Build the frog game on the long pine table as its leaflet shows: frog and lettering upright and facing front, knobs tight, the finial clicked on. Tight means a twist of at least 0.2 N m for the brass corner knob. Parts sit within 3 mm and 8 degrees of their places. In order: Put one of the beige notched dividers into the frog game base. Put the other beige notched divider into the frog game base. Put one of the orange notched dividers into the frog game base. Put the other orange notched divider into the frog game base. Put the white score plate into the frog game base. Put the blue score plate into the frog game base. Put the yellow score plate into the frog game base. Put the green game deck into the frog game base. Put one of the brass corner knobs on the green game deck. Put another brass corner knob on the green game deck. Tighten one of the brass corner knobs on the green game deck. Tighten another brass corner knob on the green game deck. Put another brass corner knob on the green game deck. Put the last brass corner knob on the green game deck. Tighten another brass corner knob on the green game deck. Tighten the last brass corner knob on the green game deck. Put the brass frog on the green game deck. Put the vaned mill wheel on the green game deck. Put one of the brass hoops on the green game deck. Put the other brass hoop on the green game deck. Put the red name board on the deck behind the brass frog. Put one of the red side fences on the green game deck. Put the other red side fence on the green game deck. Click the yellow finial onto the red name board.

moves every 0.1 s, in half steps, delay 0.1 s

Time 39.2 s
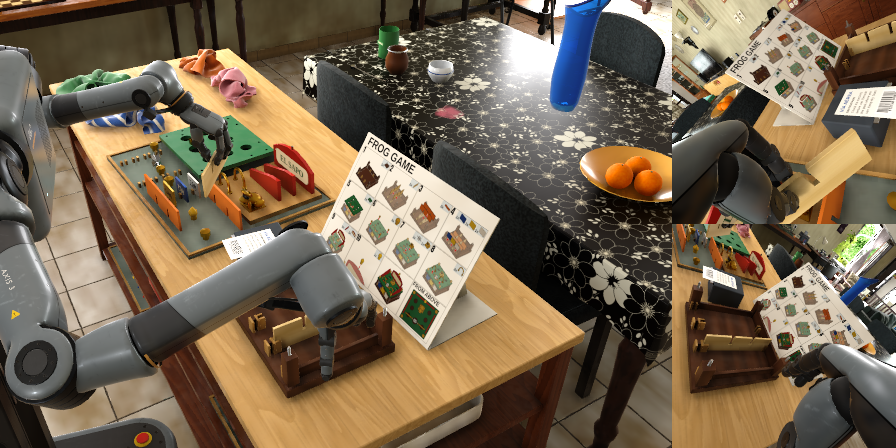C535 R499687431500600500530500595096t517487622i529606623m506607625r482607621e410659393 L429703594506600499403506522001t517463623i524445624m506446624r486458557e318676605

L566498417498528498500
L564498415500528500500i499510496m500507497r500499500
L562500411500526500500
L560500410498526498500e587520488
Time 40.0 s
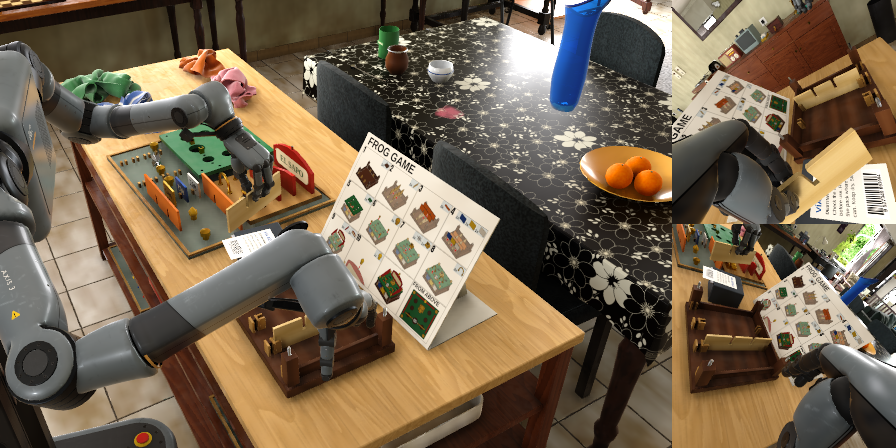C535 R499687431500600500530500595096t517487622i529606623m506607625r482607621e410659393 L455703555505600497420506560001t517463623i524445624m506446624r486457557e357681603

L547500402500526500500
L548500404498526500500
L548498404498526498500
L548498404500526498500
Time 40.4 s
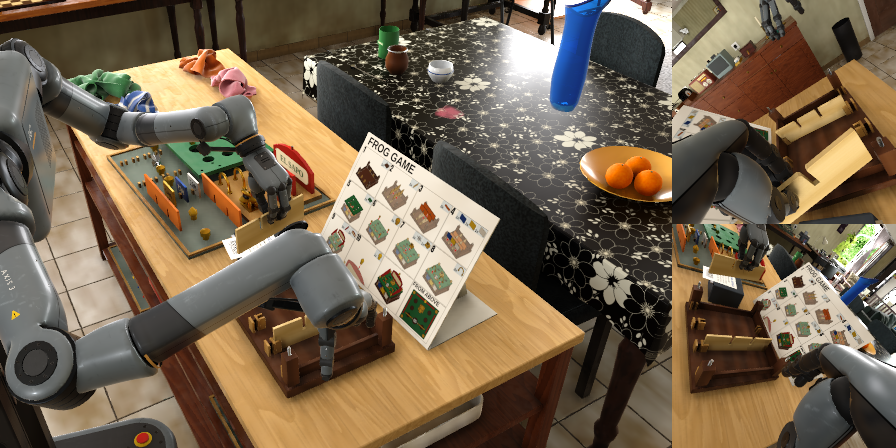C535 R499687431500600500530500595096t517487622i529606623m506607625r482607621e410659393 L466703534504600496434506575001t517463623i524445624m506446624r486457557e376679595

L546504407500526498500
L544512411498524498500
L537526425498520500500
L526546444498514500500
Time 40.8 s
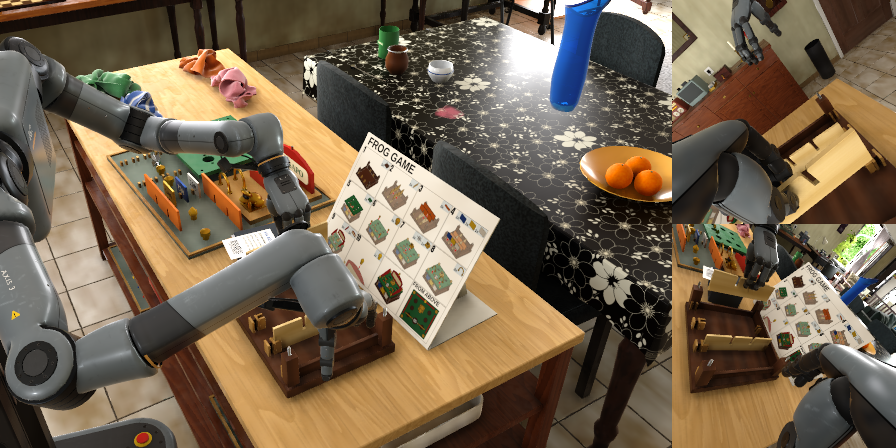C535 R499687431500600500530500595096t517487622i529606623m506607625r482607621e410659393 L475705513503600495449506586001t517463623i524445624m506446624r486457557e391675583

L516556467498508498500
L507554487
L500540498
hold
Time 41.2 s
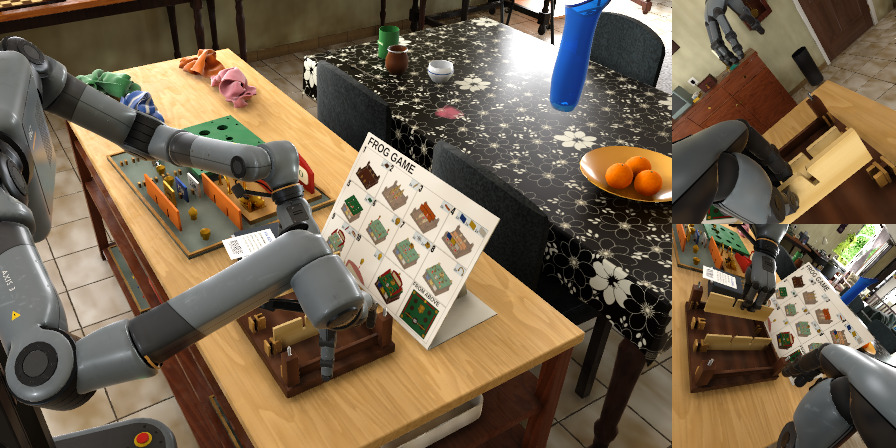C535 R499687431500600500531500595096t517487622i529606623m506607625r482607621e410659393 L479715507503600495454506589001t517463623i524445624m506446624r486457557e392676578

L500502500
L500500500
hold
L498500498502502500500
L498504494504502498500
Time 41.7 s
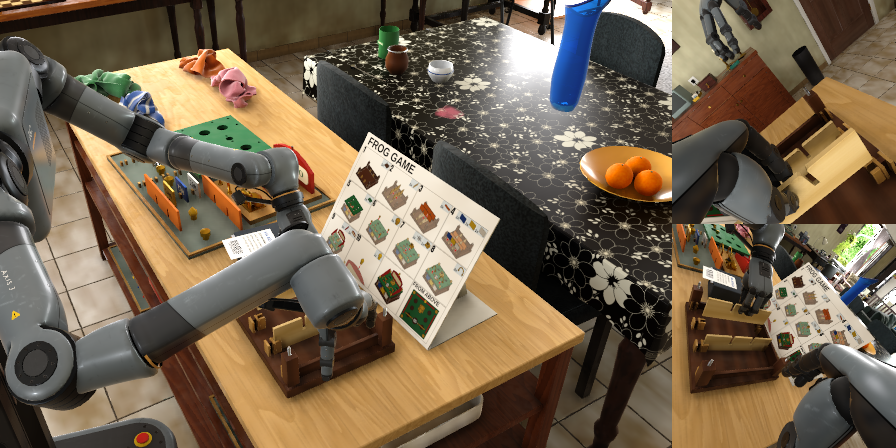C535 R499687431500600500530500595096t517487622i529606623m506607625r482607621e410659393 L478717507503600495454506589001t517463623i524445624m506446624r486457557e392677578

L498510494504500498500
L498518496
L498516500
hold
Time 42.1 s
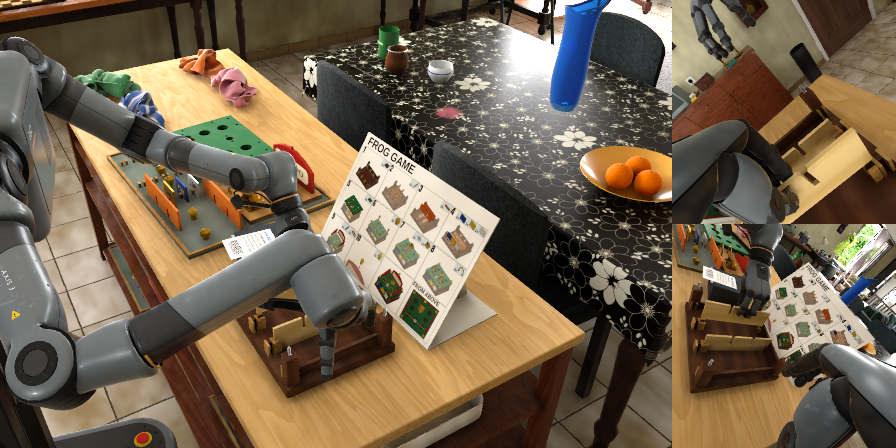C535 R499687431500600500530500595096t517487622i529606623m506607625r482607621e410659393 L478720506504600497455505589001t517463623i524445624m506446624r486457557e392678577

hold
L500500500
hold
L502500500
L504500502
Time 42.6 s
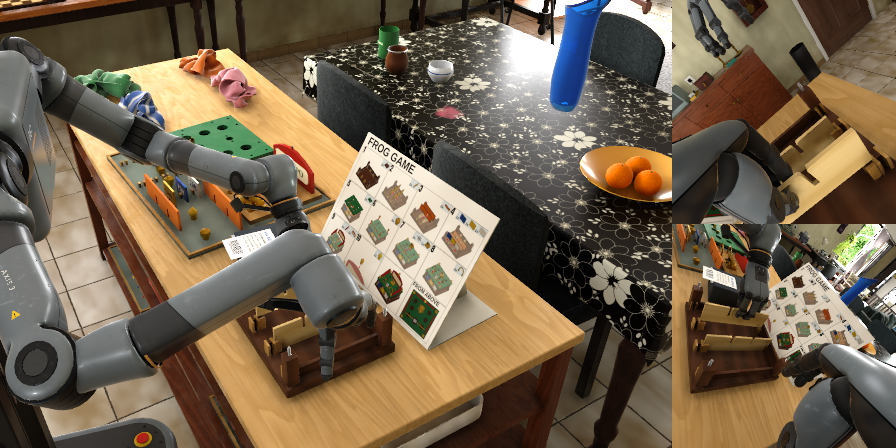C535 R499687431500600500530500595096t517487622i529606623m506607625r482607621e410659393 L478721506504600497455505589001t517463623i524445624m506446624r486457557e391678577

L502502502
L500506502502500500500
L500508502
L500508500
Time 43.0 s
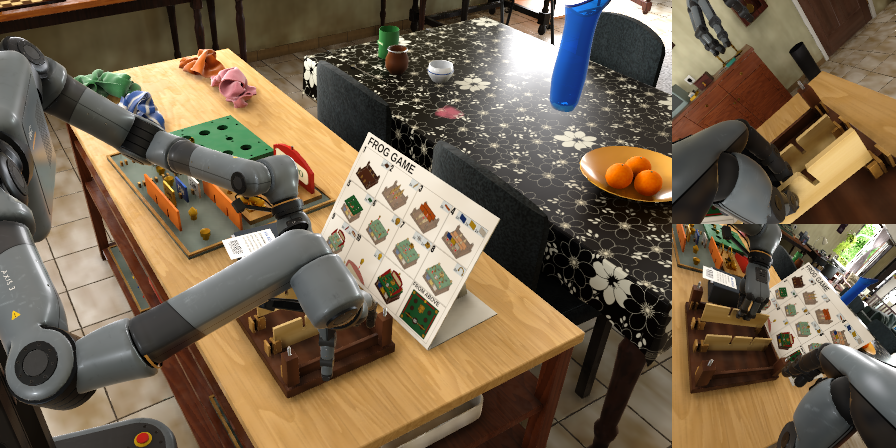C535 R499687431500600500530500595096t517487622i529606623m506607625r482607621e410659393 L479722506504600498455504589001t517463623i524445624m506446624r486457557e392678577

L500508500
L500504500
hold
hold
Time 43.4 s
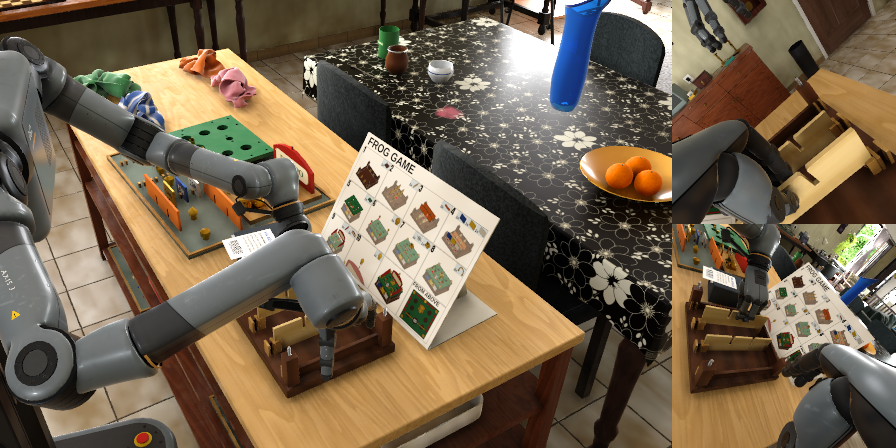C535 R499687431500600500530500595096t517487622i529606623m506607625r482607621e410659393 L479723506504600498455504589001t517463623i524445624m506446624r486457557e392678576

L500512500
L500524500
L500530500
L500528500500500498500
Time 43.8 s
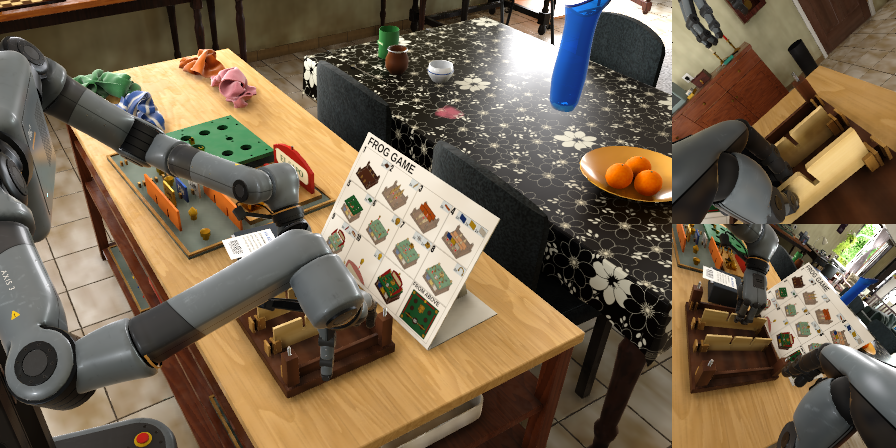C535 R499687431500600500530500595096t517487622i529606623m506607625r482607621e410659393 L479727506504600498455504589001t517463623i524445624m506446624r486457557e391679575

L498516500
L498504500
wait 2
Lt501491497i500505498m500503499
Lt499500500i500501500m500501500
Lt500501500i500499500m500499500
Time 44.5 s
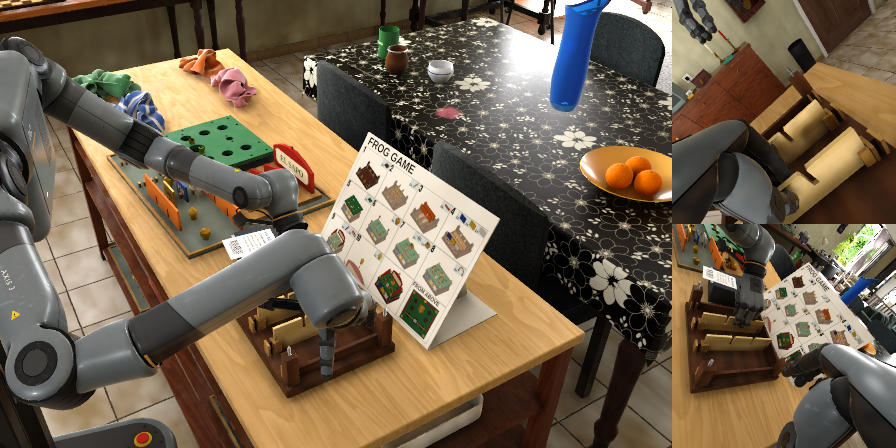C535 R499687431500600500530500595096t517487622i529606623m506607625r482607621e410659393 L479729506505600498455505589001t517463623i524445625m506445624r486457557e391679575

Lt500502500i500498500m500498500
Li500498500m500497500
Lt500502500i500497500m500497500
Lt500505500i501494500m500494500r500502504
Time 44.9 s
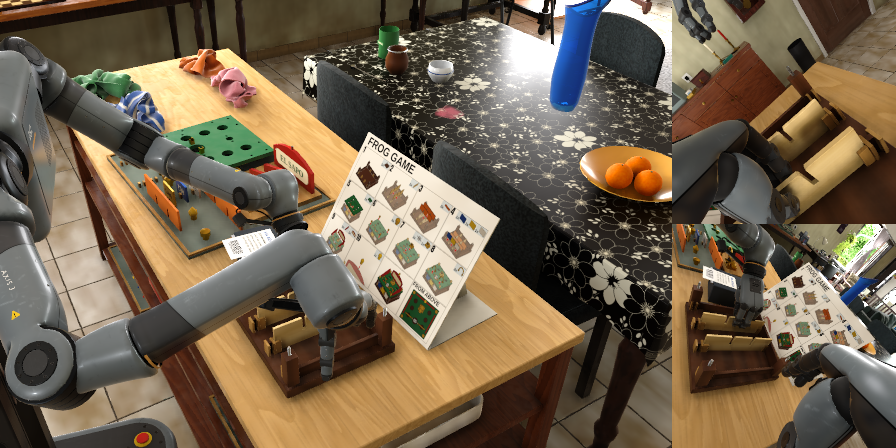C535 R499687431500600500530500595096t517487622i529606623m506607625r482607621e410659393 L479730506505600498455504589006t517465623i524443625m506443624r486457557e391679575

Lr500503506
Lt500503500m500496500r500502507
Li500498500r500501506
Lm500499500r500500504
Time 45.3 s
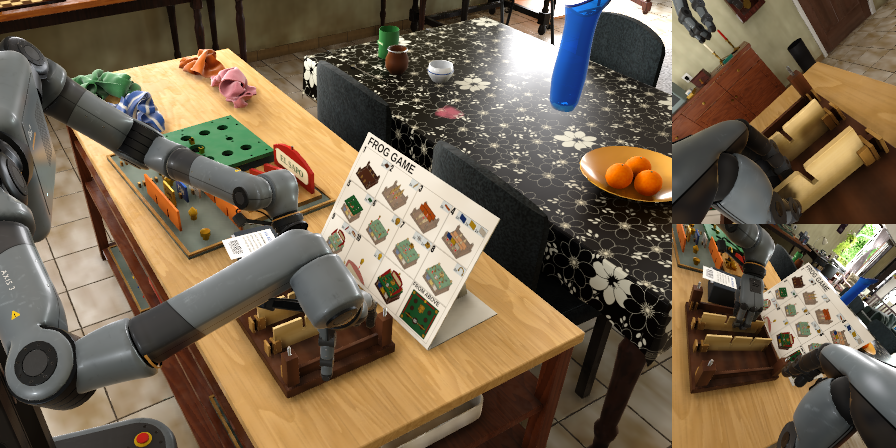C535 R499687431500600500530500595096t517487622i529606623m506607625r482607621e410659393 L478730506505600498455504589016t517470623i525437625m506437624r487460563e391679575

hold
Lr500500501
Lr500500501
hold
R500496500 L500496500
R500482500e500486502 L500482500e498484496
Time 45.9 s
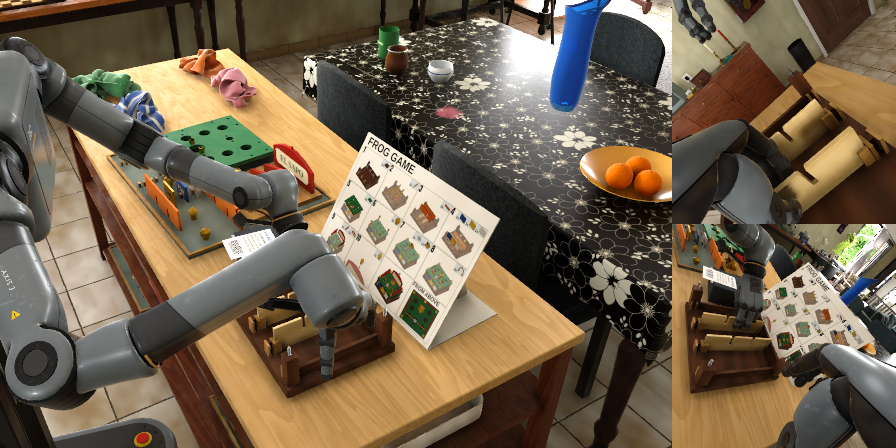C535 R499687431500600500530500595096t517487622i529606623m506607625r482607621e410659393 L478729506505600498455504589017t517470623i525437625m506437624r487460567e391679575

R500464500e498468502 L500466500e498466496
R498456500e498458500 L500458500e500458498
R498462500e498460500 L498462502e500460500
R500472502e498470500 L500472500e500470500
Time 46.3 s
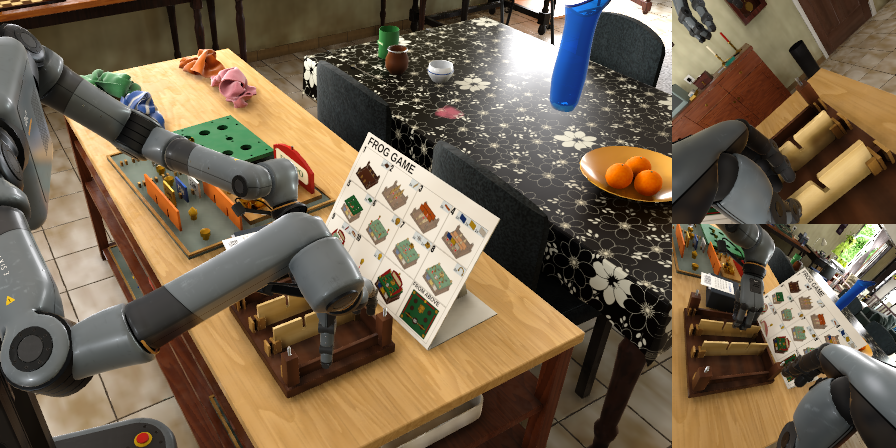C535 R499680431500600500530500595096t517487622i529606623m506607625r482607621e410653393 L479722506505600498455505589017t517470623i525437625m506437624r487460567e391673575

L500488500e500486500
L500498500
hold
hold
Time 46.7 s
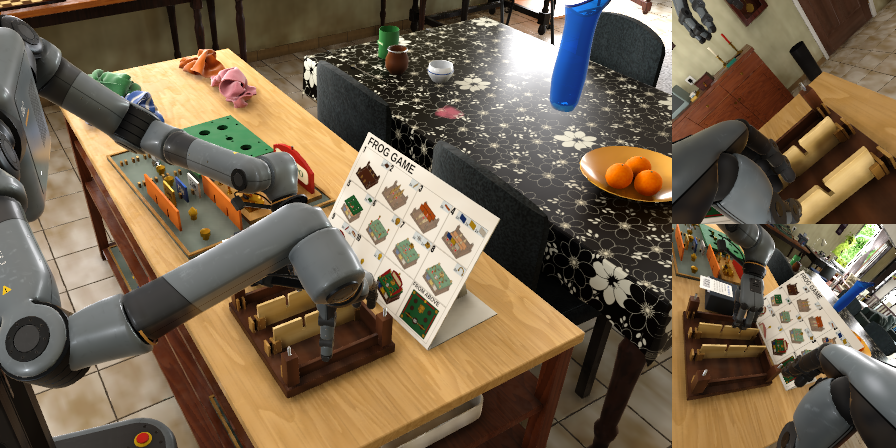C535 R499678431500600500530500595096t517487622i529606623m506607625r482607621e410649393 L479720506505600498455504589017t517470623i525437625m506437624r487460567e390669575

L496498504500498500500
L484498529496486500500
L470500556494474500500
L461502571494468500500
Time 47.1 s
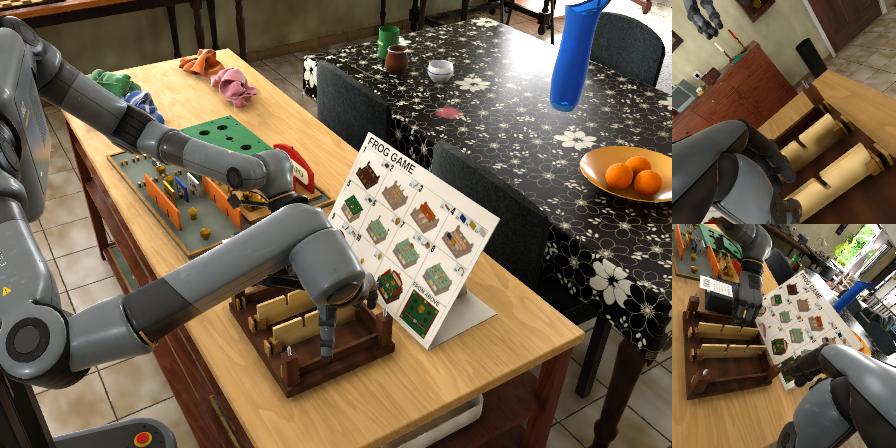C535 R499677431500600500531500595096t517487622i529606623m506607625r482607621e410649393 L476719510505600496448506585017t517470623i525437625m506437624r487460567e388671577

L457500577494466502500
R498498500 L457500577492464503500
L459502575492464501500
L459502573494464500500
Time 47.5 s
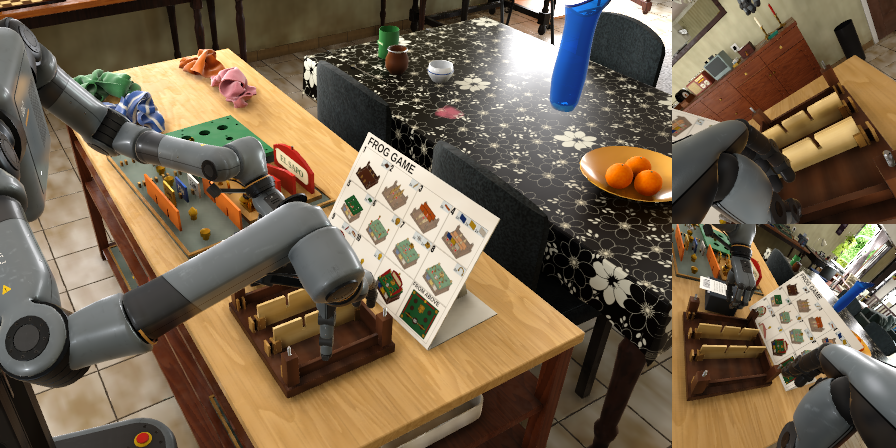C535 R499677431500600500530500595096t517487622i529606623m506607625r482607621e410649393 L466719529506599491425510566017t517470623i525437625m506437624r487460567e366678588

L459502575494464502500
L459502575494466502500
L457502577494466502500
R500500500 L459500575492464503500
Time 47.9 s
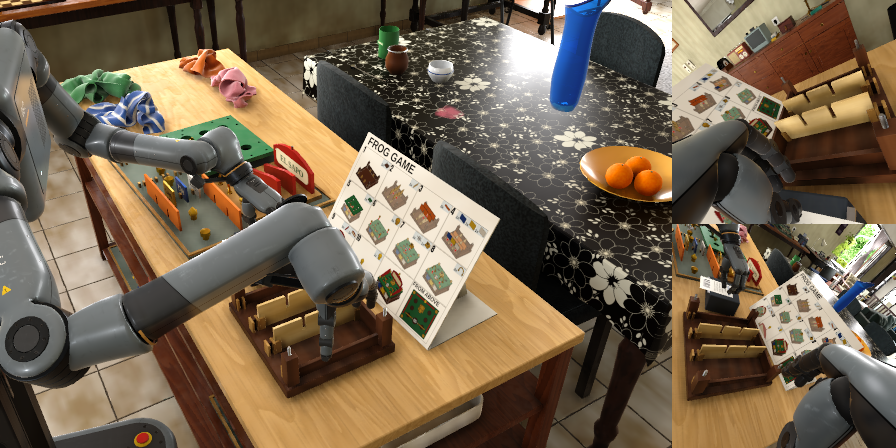C535 R499677431500600500530500595096t517487622i529606623m506607625r482607621e410649393 L459720544507599489412512545017t517470623i525437625m506437624r487460567e353680591

L459500575492464501500
L459502575494464500500
L457502575494464502500e433504483
L457502575494464502500
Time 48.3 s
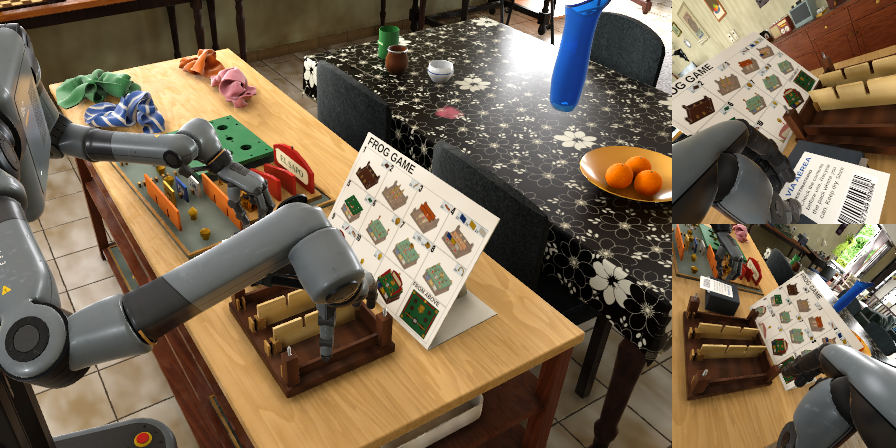C535 R499677431500600500530500595096t517487622i529606623m506607625r482607621e410649393 L448720563510598485402513515017t517470623i525437625m506437624r487460567e332681590

L459502573494466502500
L459500573494466502500
L459502575494464500500
L459502575494464500500
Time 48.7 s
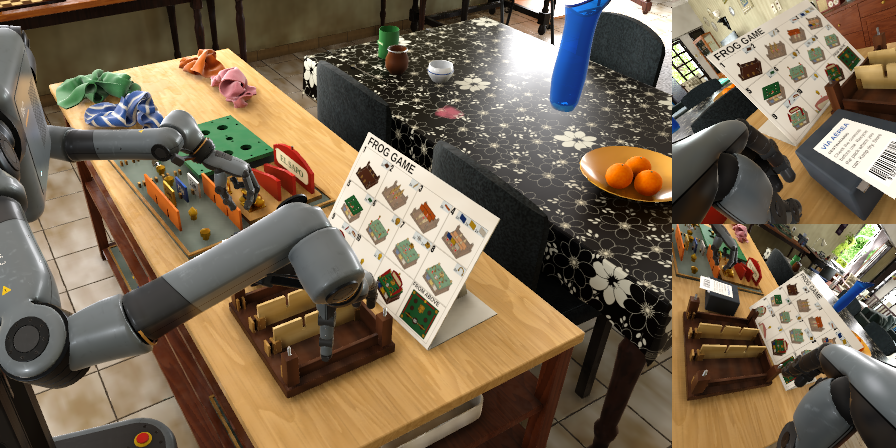C535 R499677431500600500530500595096t517487622i529606623m506607625r482607621e410649393 L440720580514598483402512487017t517470623i525437625m506437624r487460567e320680585

L457502575494464502500
L457500575492464503500
L459502575492466503500
L459504575494466502500
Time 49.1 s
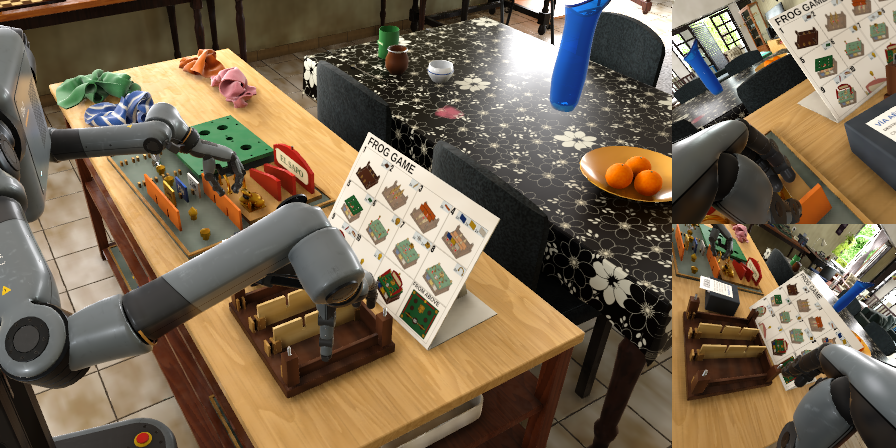C535 R499677431500600500530500595096t517487622i529606623m506607625r482607621e410649393 L431720596517597481409509460017t517470623i525437625m506437624r487460567e312680581

L461508569494466502500
L473520548496476500500
L486532525500488500500
L495522508
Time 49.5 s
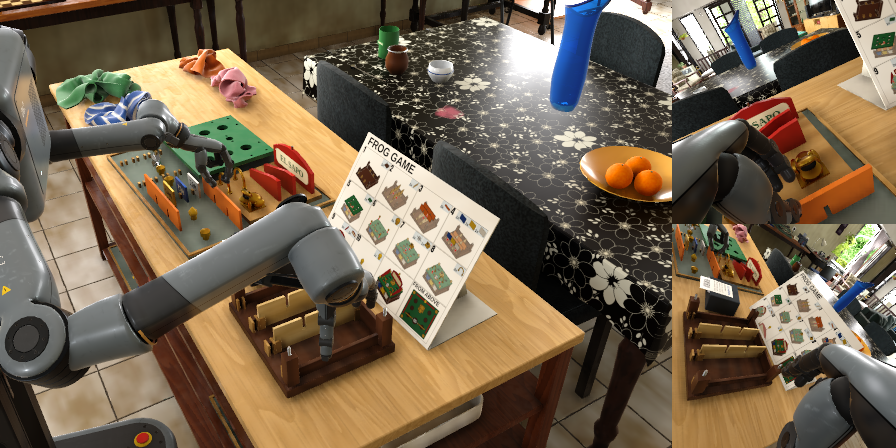C535 R499677431500600500530500595096t517487622i529606623m506607625r482607621e410649393 L425724608520596481417506444017t517470623i525437625m506437624r487460567e309680576

hold
hold
L502512500
L502524500500498500500
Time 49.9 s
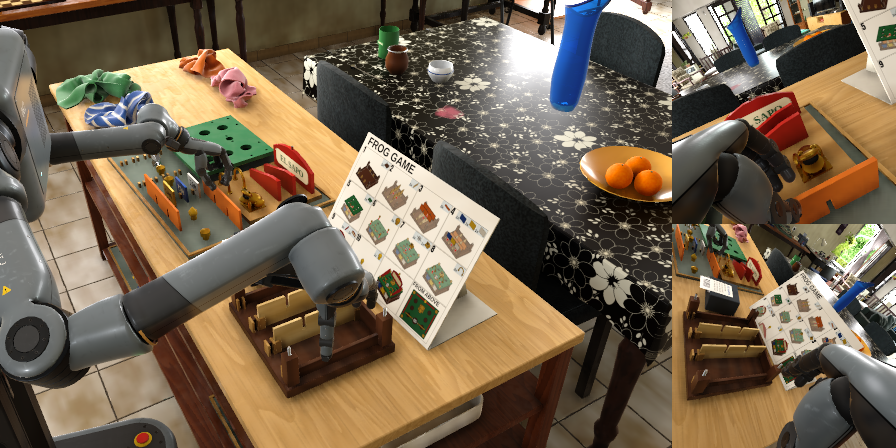C535 R499677431500600500530500595096t517487622i529606623m506607625r482607621e410649393 L425726608520596482418507444017t517470623i525437625m506437624r487460567e309680576

L502528500
L500528500
L500528500
L500524500
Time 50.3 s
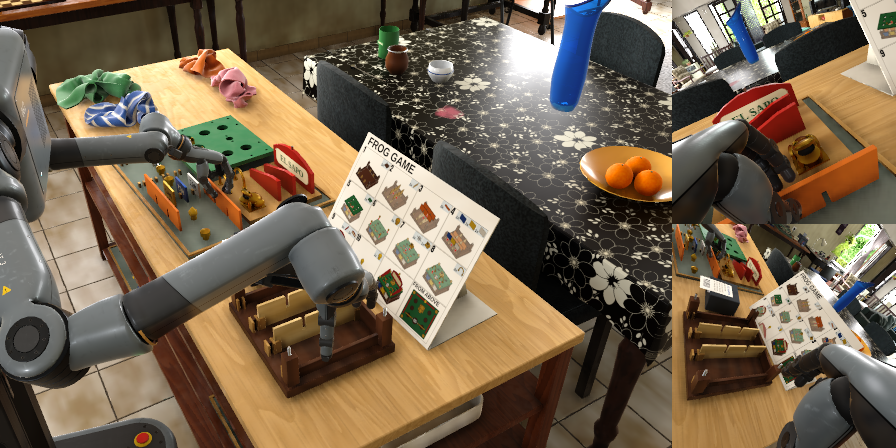C535 R499677431500600500530500595096t517487622i529606623m506607625r482607621e410649393 L425732608520596482418507443017t517470623i525437625m506437624r487460567e310682574

L498514500
hold
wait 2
Lt500496500i500505500m500504500
hold
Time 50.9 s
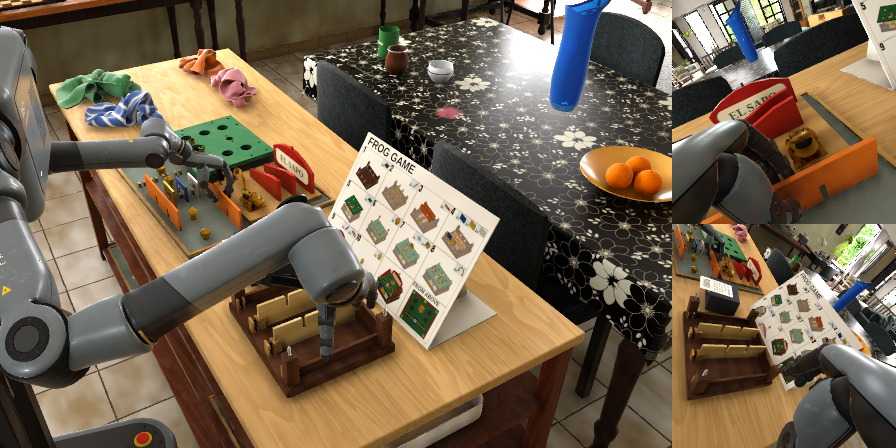C535 R499677431500600500530500595096t517487622i529606623m506607625r482607621e410649393 L425734608520596482418507443017t517470623i525437625m506437624r487460567e311682574

Li500505500m500504500
Lt500497500i500505500m500505500
Lt500497500i500505500
Lt500497500i499505500m500505500
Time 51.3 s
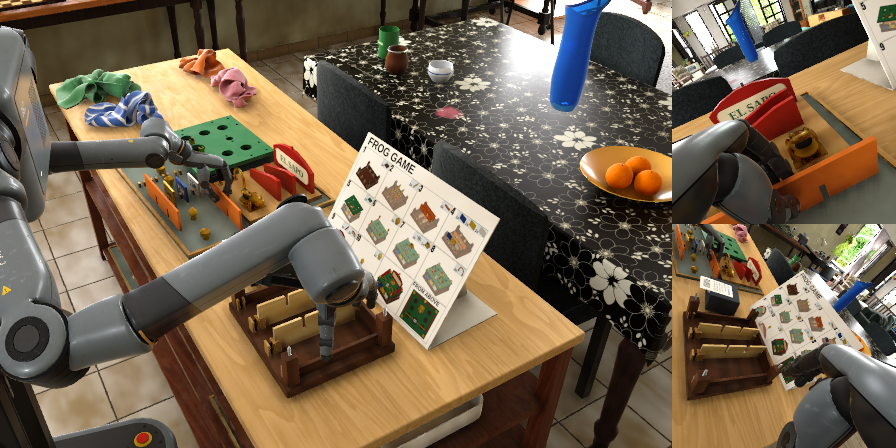C535 R499677431500600500530500595096t517487622i529606623m506607625r482607621e410649393 L425734608520596482418507443006t517465623i524443625m506443624r487460567e311682574

Lt500499500i500505499m500505500
Li500502499m500501500
Lt501492497i500504498m500502498r500500499
Lt502484495i500506498m500505497r500500497
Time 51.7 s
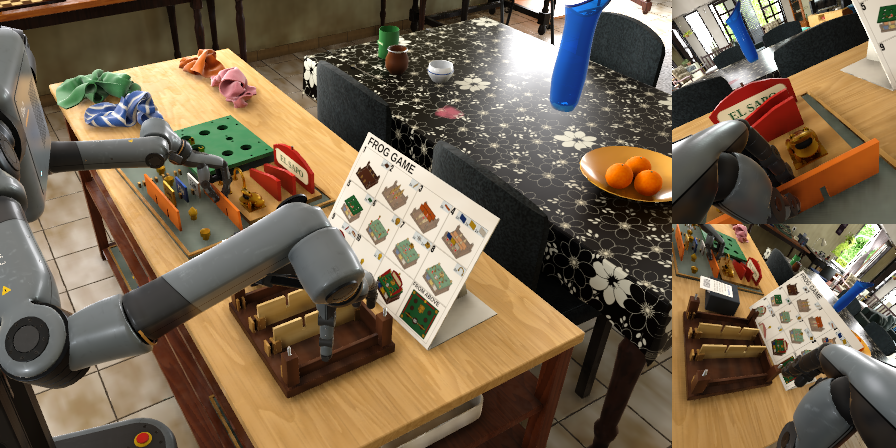C535 R499677431500600500530500595096t517487622i529606623m506607625r482607621e410649393 L425734608520596482418507443004t517466624i524446625m506445625r487460567e311682574

Lt502480493i499509497m500508496
Li499510496m500508496r500500497
Li499511495m500509495r500500497
Lr500500497
